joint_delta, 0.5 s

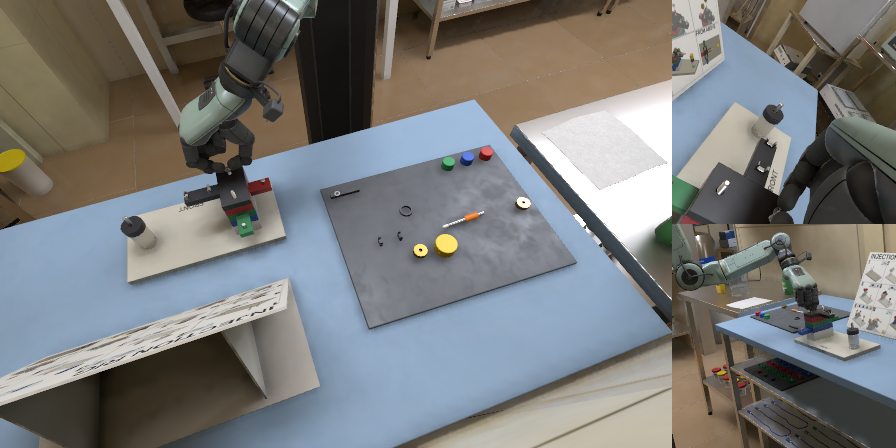R joints -7 7 99 -36 -94 69, 565 -54 121, 0 0 -100, 38 -93 0, 0, tips 23 42 129, 25 65 131, 8 53 78, -13 50 69. Torso joints 839. Base. Camera 936 246 600, -51 -14 -85, -20 98 -4

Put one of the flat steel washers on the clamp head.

R500498481501518513500t500505498i501496497m500500500r500500501 B500500500
